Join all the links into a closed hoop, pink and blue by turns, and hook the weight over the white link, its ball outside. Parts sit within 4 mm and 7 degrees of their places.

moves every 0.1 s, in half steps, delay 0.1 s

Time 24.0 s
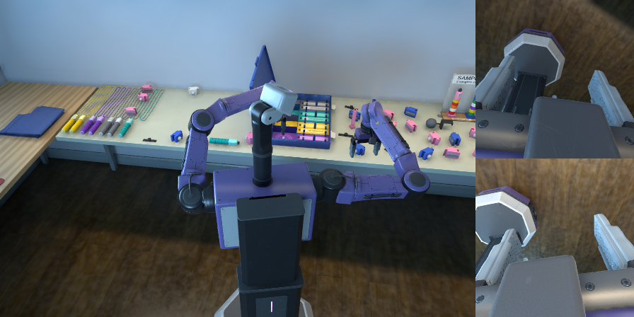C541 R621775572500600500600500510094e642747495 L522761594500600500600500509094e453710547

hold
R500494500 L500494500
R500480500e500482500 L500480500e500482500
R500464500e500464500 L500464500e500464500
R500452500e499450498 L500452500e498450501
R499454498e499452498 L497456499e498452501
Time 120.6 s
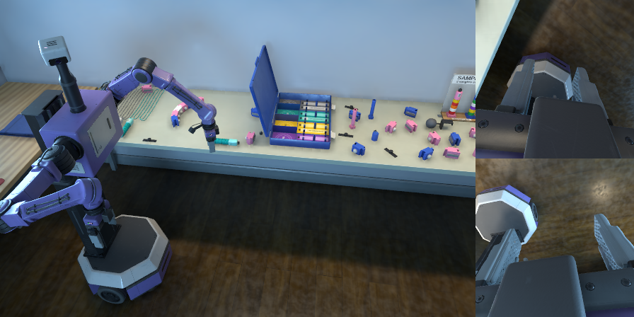C541 R374766462500600500483500401094e297739462 L453805629500600500523500403049e392695630

B549500501
B552500501
B555500501
B558500501
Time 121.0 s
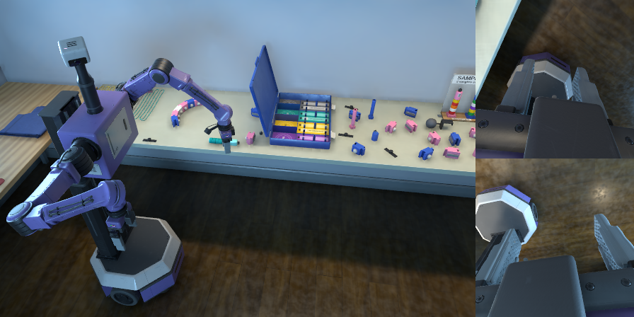C541 R395766459500600500483500401094e319739458 L474805625500600500523500403049e414695626

B561500501
B564500501
B566500501
B568500502
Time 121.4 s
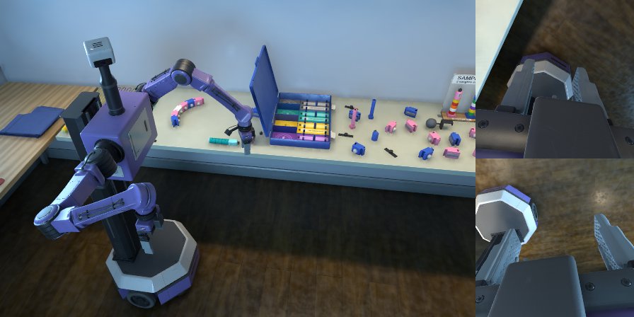C541 R421766455500600500484500401094e345739454 L499805621500600500524500403049e440695622

B570500502
B572500502
B574500502
B575500502
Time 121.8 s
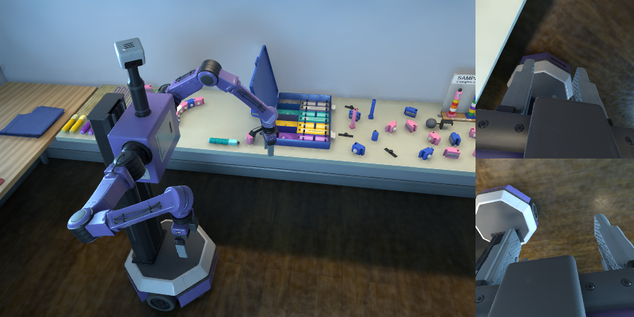C541 R451766450500600500484500401094e376739449 L529805617500600500524500403049e470695618

B576500501
B577500501
B578500501
B578500502
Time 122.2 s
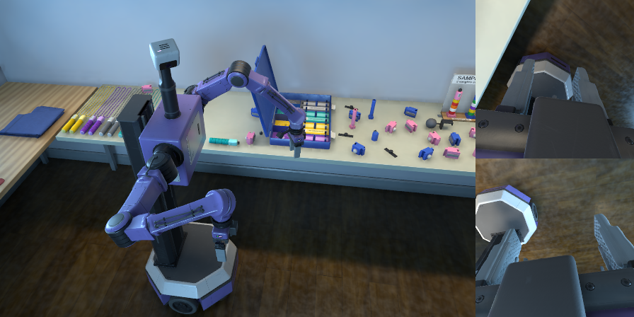C541 R484766445500600500484500401094e408739444 L560805613500600500524500403049e502695613

B578500502
L500500500 B578500502
B578500502
B577500502
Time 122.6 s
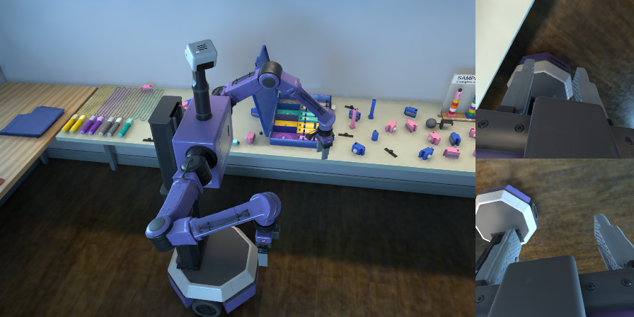C541 R517766441500600500485500401094e442739439 L593805608500600500525500403049e534695608

B577500501
B576500501
B575500501
B573500502
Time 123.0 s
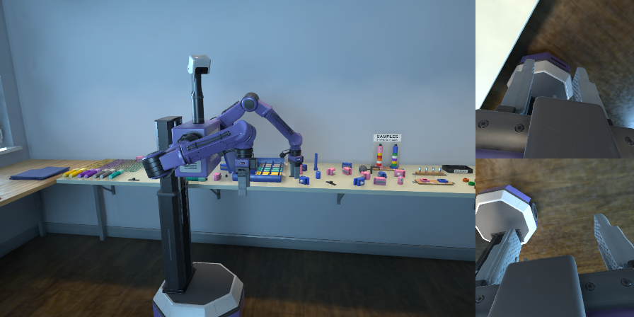C513 R510600541500600500485500401094e434572539 L586639708500600500525500403049e527529708

B571500502
B569500502
B568500501
B566500501
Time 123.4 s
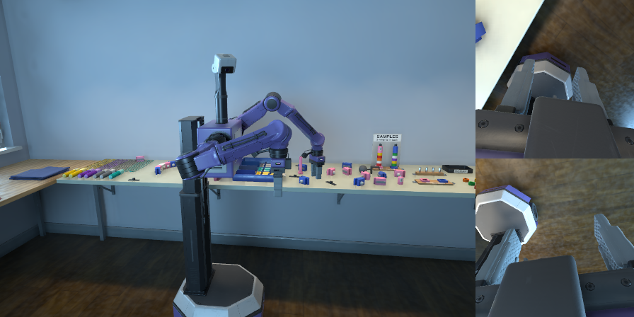C513 R540600536500600500485500401094e464572534 L615639704500600500525500403049e556529704

B563500501
B560500501
B557500501
B554500501
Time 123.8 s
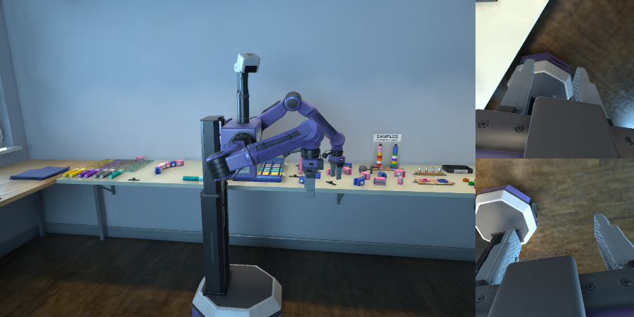C513 R566600533500600500486500401094e490572530 L641639701500600500526500403049e581529700

B551500501
B548501501
B544501501
B540500500
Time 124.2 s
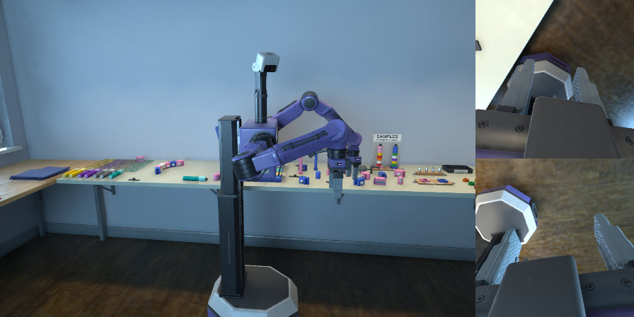C513 R588600530500600500486500401094e511572527 L662639699500600500526500404049e601529698

B537500498
B533500500
B529500501
B525500501
